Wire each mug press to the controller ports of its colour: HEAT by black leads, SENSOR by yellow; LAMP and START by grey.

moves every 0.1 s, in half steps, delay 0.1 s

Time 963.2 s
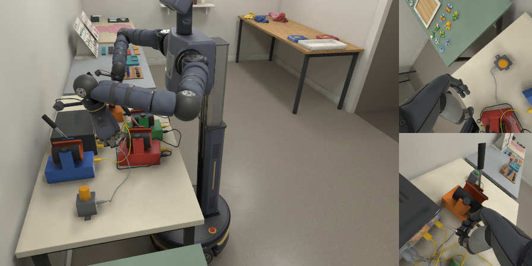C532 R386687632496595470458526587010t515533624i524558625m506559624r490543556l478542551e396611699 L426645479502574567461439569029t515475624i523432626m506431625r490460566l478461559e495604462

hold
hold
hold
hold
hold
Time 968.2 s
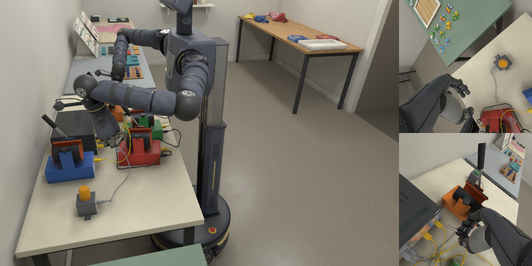C532 R386687632496595470458526587010t516533624i524558625m506559624r490543556l478542551e396611699 L426645479502574567461439569029t515475624i523432626m506431625r490460566l478461559e495604462

hold
hold
hold
hold
hold
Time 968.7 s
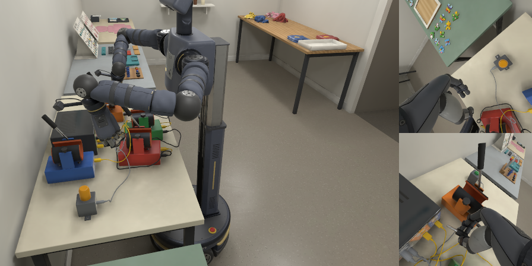C532 R386687632496595470458526587010t516533624i524558625m506559624r490543556l478542551e396611699 L426645479502574567461439569029t515475624i523432626m506431625r490460566l478461559e495604462

R499500498502500499500
R486498489504504500500
R474498474510508502500
R476510460517514504500
R484524453519516505500
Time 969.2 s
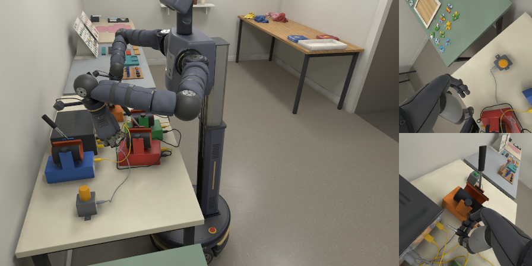C532 R383687630495596474461522589010t516533624i524558625m506559624r490543556l478542551e393611694 L426645479502574567461439569029t515475624i523432626m506431625r490460566l478461559e495604462

R495538452519516503500
R503548457516514502500e473532407
R506556463514512503500e477520407
R501556467514512503500e484518418
R493546473511510500500
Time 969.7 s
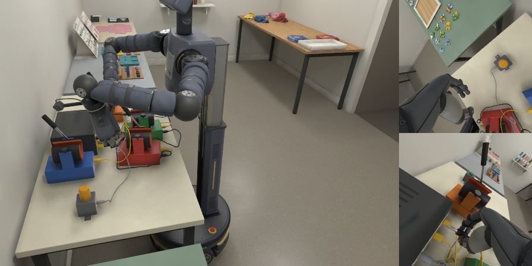C532 R381698618490599491473506596010t516533624i524558625m506559624r490543556l478542551e384618669 L426645479502574567461439569029t515475624i523432626m506431625r490460566l478461559e495604462

R491532480506506499500
R491516489
R494506496
R493500499
R490498498
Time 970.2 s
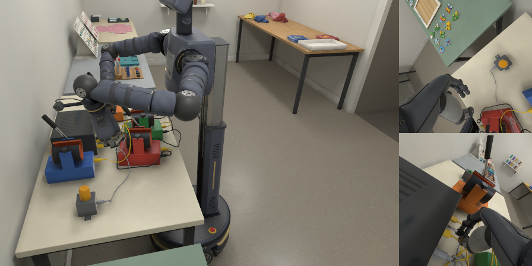C532 R379706614489599497478500598010t516533624i524558625m506559624r490543556l478542551e383623659 L426645479502574567461439569029t515475624i523432626m506431625r490460566l478461559e495604462

R490498498
hold
hold
Rt502521492
Rt503524491i497486495m499490496
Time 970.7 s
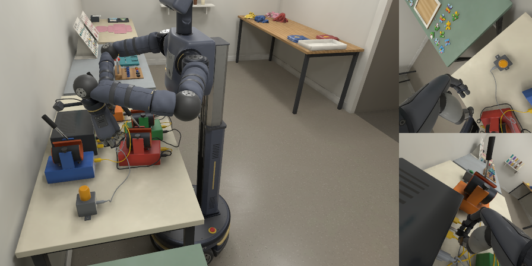C532 R378705613489599497478500598010t516533624i524558625m506559624r490543556l478542551e383622659 L426645479502574567461439569029t515475624i523432626m506431625r490460566l478461559e495604462

R495500498t503528488i497484494m499488495
R488500497i497484493m499488494
R485500496t504529487
R485500496
R485498496500502500500
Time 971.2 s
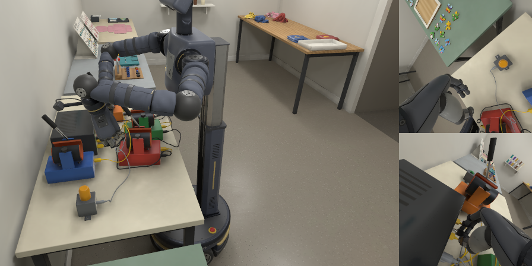C532 R376706613490599497478500598010t514534624i524558625m505559624r490543556l478542551e383622659 L426645479502574567461439569029t515475624i523432626m506431625r490460566l478461559e495604462

R482498493
R480500494501502502500
R482500493501504502500
R479500492
R474500491498502501500t508528488m500486493
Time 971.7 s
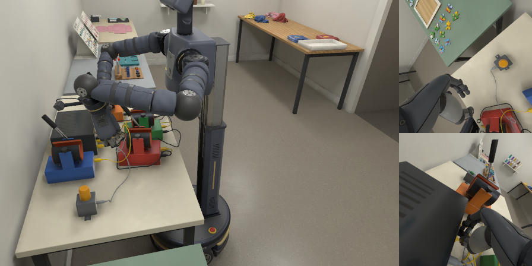C532 R373705613490599498480500598010t513534624i524558625m505560625r490543556l478542551e383622657 L426645479502574567461439569029t515475624i523432626m506431625r490460566l478461559e495604462

R474500491
Rt507528488i497485494m501487494
hold
hold
hold
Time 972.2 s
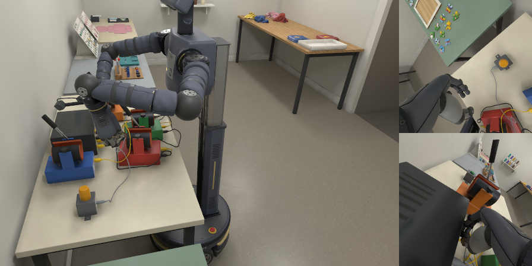C532 R372706612491600498481500598009t509535623i523558625m507560625r490543556l478542551e383622657 L426645479502574567461439569029t515475624i523432626m506431625r490460566l478461559e495604462

hold
R489500496499496503500t506517494i499491497m499492497
R495500498499494503500t501503499i500498499m500498499
R495500498t500499500i500501500m500501500
R497500497t500498500i500502500m500503500
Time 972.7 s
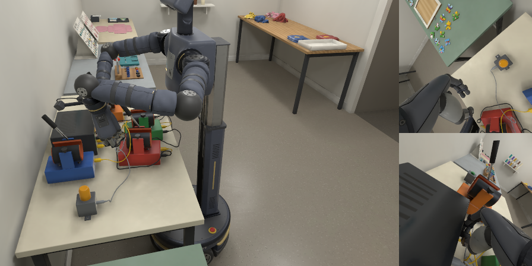C532 R372705612490599498479500598010t508534623i523559625m507560625r490543556l478542551e383622657 L426645479502574567461439569029t515475624i523432626m506431625r490460566l478461559e495604462

Rt501497500i500503500m500504500
R506500499t502494500i500506500m500506500r500499502l500499501
R514500503500504500500t504494501i500506500
R523500508500508500500t505496501m499502500r500500505l501498505
R533500510500516500500t505499501r500499504l501499503
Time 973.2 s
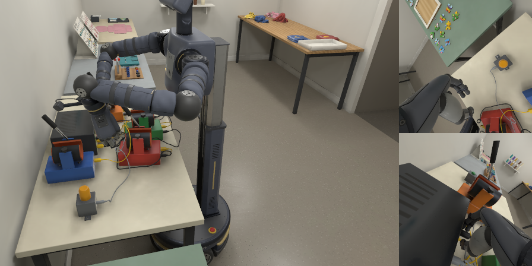C532 R373705612489599498480500598023t509528623i523565626m507567625r490542557l478541551e383622657 L426645479502574567461439569029t515475624i523432626m506431625r490460566l478461559e495604462

R537500510500520500500t504505500i501495500m499496500r500498508l501498507
R532500508501522497500t502506500m500496500e499498492
R522500506501522497500i500494500m500496500e495486489
R509500500500514500500t500504500i500494500m500495500e496488491
Rt500503500i500494500
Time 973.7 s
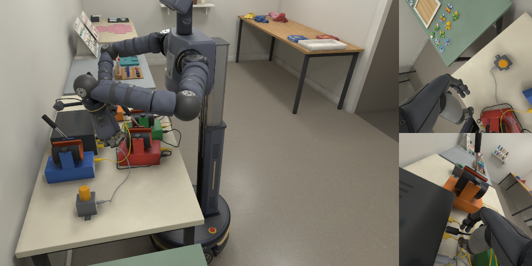C532 R381705614490599500497500600016t515532624i524562626m506563625r490540566l479539559e383622657 L426645479502574567461439569029t515475624i523432626m506431625r490460566l478461559e495604462

R497500499t500504500i500494499m500495500
R496500500t500504500i500494500m500495500
R496500500t500504500i500494500m500495500
R496500500t500504500i500495500m500494500
R492500497t500504500i499498499m500494499
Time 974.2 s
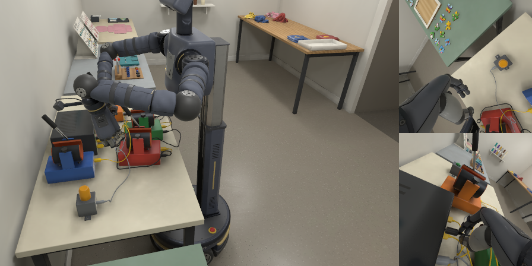C532 R380706614490599500499500600004t515537624i524553626m506558626r490540566l479539559e383621657 L426645479502574567461439569029t515475624i523432626m506431625r490460566l478461559e495604462

R487500495t500502500i499499499m500493499
R482500495t501500500m500492499
R480500494t503506498i499494498m500495497
R477500492t504516495i498490497m499492495r500501498l500501498
R473500492t505524491i497487495m499489493r500500497l501500497
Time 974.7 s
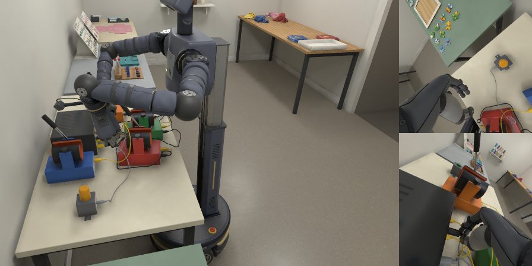C532 R379706614491600500499500600002t512537625i524553626m507554627r490540566l479539559e383621656 L426645479502574567461439569029t515475624i523432626m506431625r490460566l478461559e495604462

R467500490t506525490i497486494m499487493l501501497
R465500489r500500497l501501497
R477502492r500500497
Rl500500498
R484500494r500500497l500500498
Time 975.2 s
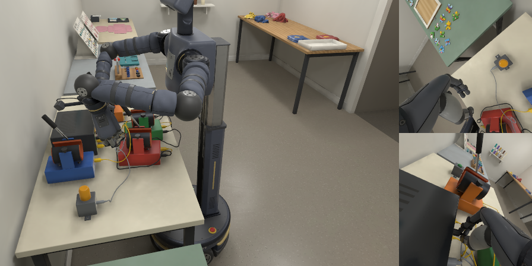C532 R377705613491600501500499600000t512539624i525553626m507555626r490540561l479540555e382621655 L426645479502574567461439569029t515475624i523432626m506431625r490460566l478461559e495604462

R488502497l500500498
R488502497r500501497l500501498
Rl500501498
Rr500501498
Rr500501499l500501499
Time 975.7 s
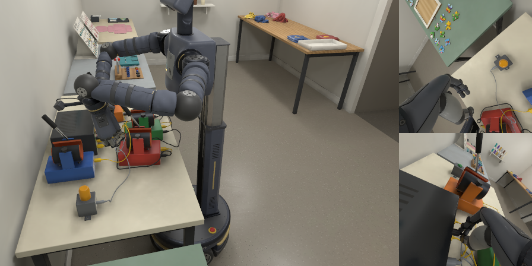C532 R377705613491600500500500600000t513539624i525553626m508555626r490541558l478541552e382621656 L426645479502574567461439569029t515475624i523432626m506431625r490460566l478461559e495604462

hold
R494500496t504516494i497492497m498492495r500500501l500500501
R502500499t503501498i499503499m499503498r500498503l500499503
R504502500t503489500i499513500m499511499r500499506l500499505
Rt503487500i499515499m499511499l500499504
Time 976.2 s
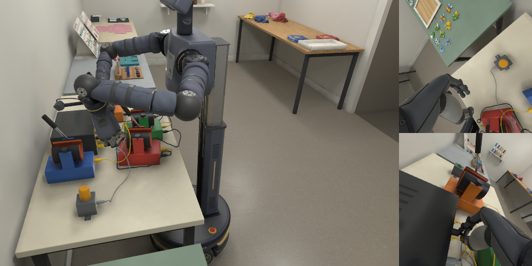C532 R377705613490599500500500600003t512538624i524555626m507558625r490540559l478541553e382621656 L426645479502574567461439569029t515475624i523432626m506431625r490460566l478461559e495604462

R504498500t502487501m499511500r500500503
R503496501t500494501i500505500m500504501r500500502l500500502
Rt500499500r500500502
Ri500499500m500498500r500500503l501499503
Rt500501500
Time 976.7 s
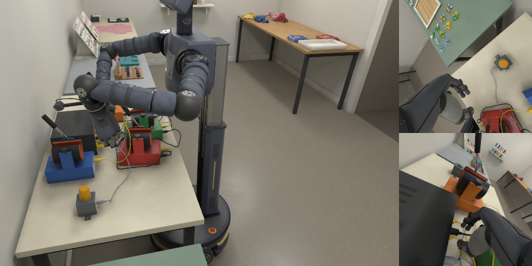C532 R378705613490599500499500600028t515525625i524568625m506569626r490540564l478540557e382621656 L426645479502574567461439569029t515475624i523432626m506431625r490460566l478461559e495604462

Rl501500501
Rl500500501
R502496504t500499500i500501500m500501500
R506486513498506501500
R509470526497512499500
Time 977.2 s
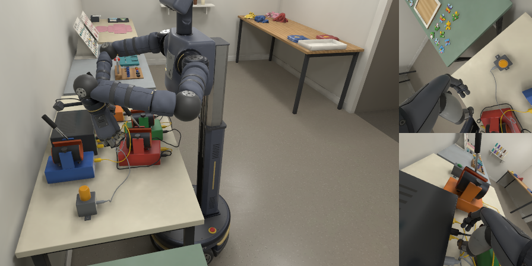C532 R378705614490599500500500600027t515526624i524568625m506568625r490540566l478539560e382620658 L426645479502574567461439569029t515475624i523432626m506431625r490460566l478461559e495604462

R516456547496518500500
R524446566494524501500e507456576
R531450582492528501500e514448588
R538462593492530501500e527460602
R545476598494530501500e540480607
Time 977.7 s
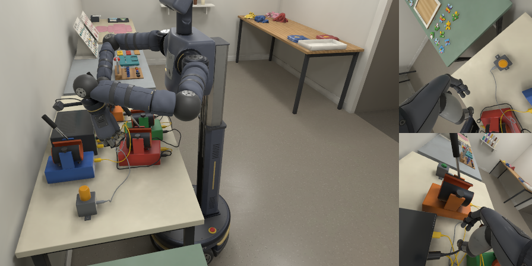C532 R383694627488599497517505598028t515525624i524568625m506568625r490540566l478539560e384612673 L426645479502574567461439569029t515475624i523432626m506431625r490460566l478461559e495604462

R552488595494528501500e550490605
R567504584494526501500e553500592
R580514568494524502500e551508578
R585522546496520502500e541520554
R579524527498516501500e529528531
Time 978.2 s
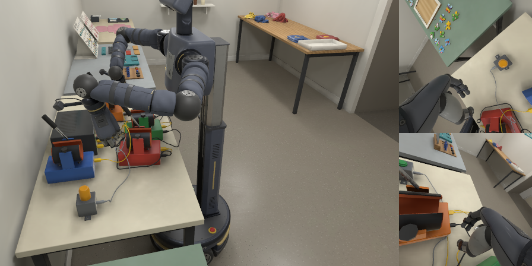C532 R399692651486599493541512590028t515525624i524568625m506568625r490540566l478539560e397610700 L426645479502574567461439569029t515475624i523432626m506431625r490460566l478461559e495604462

R560520513498510501500e516520517
R540514507498506501500
R520506502
hold
R500500500
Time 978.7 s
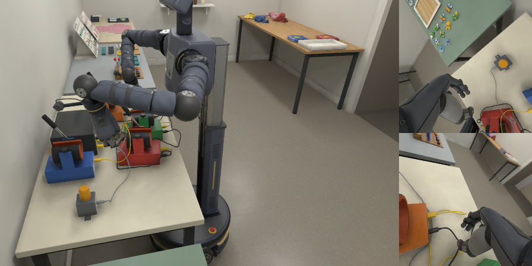C532 R413696655484598493549514586028t515525624i524568625m506568625r490540566l478539560e401614704 L426645479502574567461439569029t515475624i523432626m506431625r490460566l478461559e495604462

hold
hold
B500500493
B500500479
B500500463
L495498504 B500500451
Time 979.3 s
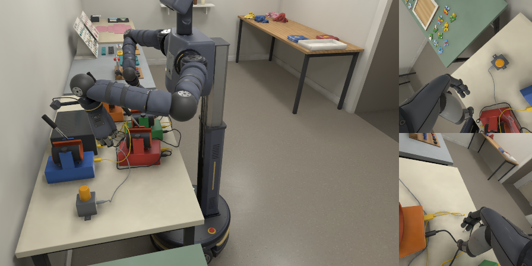C532 R416696659484598494554514583028t515525624i524568625m506568625r490540566l478539560e407614710 L419645483505574567465438571029t515475624i523432626m506431625r490460566l478461559e487604462

R500502504 B500500441
R502500504500502500500 B500500433
L501500502 B500500428
B500500427
B500500429
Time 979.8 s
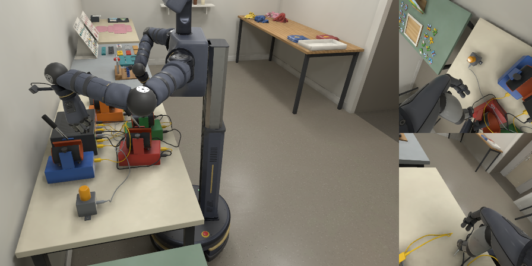C532 R431696676483598498571514569028t515525624i524568625m506568625r490540566l478539560e430614726 L394645504520574564481439577029t515475624i523432626m506431625r490460566l478461559e459604467

B500500434
B500500442
B500500452
R499500498 L501500497 B500500465
B500500480
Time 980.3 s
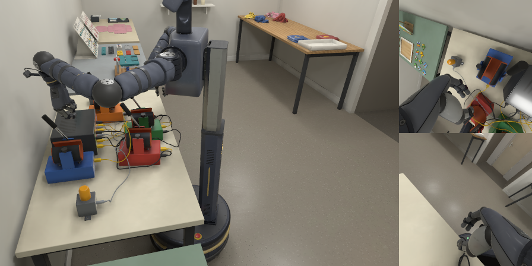C532 R448696690483598502585514551028t515525624i524568625m506568625r490540566l478539560e460614738 L375645530534574558499439579029t515475624i523432626m506431625r490460566l478461559e429604480

L500500496
R498500496500498500500 L502500495
hold
hold
R501500502
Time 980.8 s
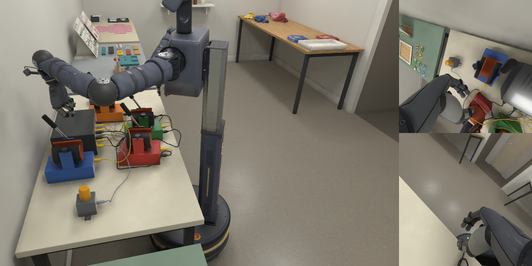C532 R450696690483598502585514550028t515525624i524568625m506568625r490540566l478539560e464614739 L373645531535574557500439579029t515475624i523432626m506431625r490460566l478461559e425604483

hold
hold
hold
B497500500
B487500500
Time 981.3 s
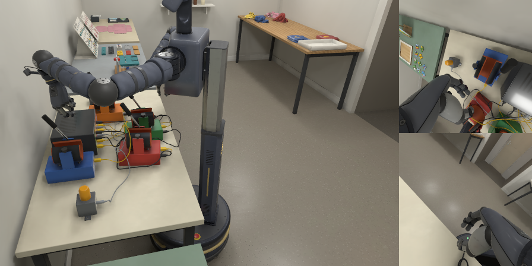C532 R450696690483598502585514550028t515525624i524568625m506568625r490540566l478539560e464614739 L373645532535574557500439579029t515475624i523432626m506431625r490460566l478461559e425604482

B475500500
B471500500
B478500500
hold
hold
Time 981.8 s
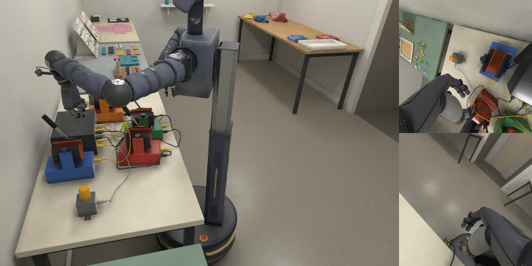C532 R462696688482598502585515550028t515525624i524568625m506568625r490540566l478539560e475614737 L387644529534574558501439579029t515475624i523432626m506431625r490460566l478461559e436604481

hold
hold
hold
hold
hold
